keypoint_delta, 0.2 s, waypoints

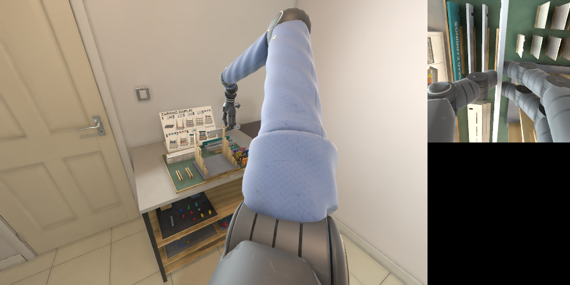R 92 448 1032, -5 100 8, 46 9 -89, 0, tips 0 -11 176, 15 11 177, -15 11 177. Base. Head -62 28. Camera 653, 0 48 88, 100 0 0

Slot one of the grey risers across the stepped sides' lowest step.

R494451486501499502501499502t500525486i500479490m500479490 B500500500 E500500
